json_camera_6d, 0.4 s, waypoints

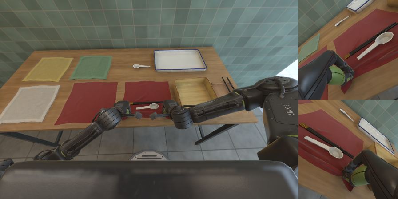R 89 75 619, -7 50 86, -3 -87 50, 0, tips 16 38 124, 23 47 125, 6 47 125, -10 40 58, -21 40 52. L -117 79 615, 8 51 86, 3 86 -51, 0, tips 15 -41 124, 23 -45 124, 7 -47 125, -10 -40 57, -21 -40 52. Base. Head 0 57. Camera 577, 0 -54 -84
{"right": {"position": [0.089, 0.075, 0.619], "rotation": [-0.997, -0.008, -0.072, -0.029, -0.867, 0.498], "gripper": 0.000, "thumb": [0.016, 0.038, 0.124], "index": [0.023, 0.047, 0.125], "middle": [0.006, 0.047, 0.125], "ring": [-0.010, 0.040, 0.058], "little": [-0.021, 0.040, 0.052]}, "left": {"position": [-0.117, 0.079, 0.615], "rotation": [0.997, -0.063, -0.051, 0.028, 0.858, -0.513], "gripper": 0.000, "thumb": [0.015, -0.041, 0.124], "index": [0.023, -0.045, 0.124], "middle": [0.007, -0.047, 0.125], "ring": [-0.010, -0.040, 0.057], "little": [-0.021, -0.040, 0.052]}, "base": [0.000, 0.000, 0.000], "head": [-0.002, 0.999]}

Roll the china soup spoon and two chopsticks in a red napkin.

{"right": {"position": [0.091, 0.065, 0.611], "rotation": [-0.997, -0.008, -0.076, -0.032, -0.861, 0.508], "gripper": 0.001, "thumb": [0.019, 0.074, 0.106], "index": [0.018, 0.031, 0.117], "middle": [0.004, 0.030, 0.115], "ring": [-0.010, 0.042, 0.056], "little": [-0.021, 0.041, 0.051]}, "left": {"position": [-0.117, 0.070, 0.609], "rotation": [0.996, -0.076, -0.049, 0.037, 0.833, -0.552], "gripper": 0.000, "thumb": [0.020, -0.075, 0.106], "index": [0.018, -0.030, 0.117], "middle": [0.003, -0.030, 0.115], "ring": [-0.011, -0.042, 0.056], "little": [-0.021, -0.040, 0.052]}, "base": [0.000, 0.000, 0.000], "head": [-0.010, 0.996]}
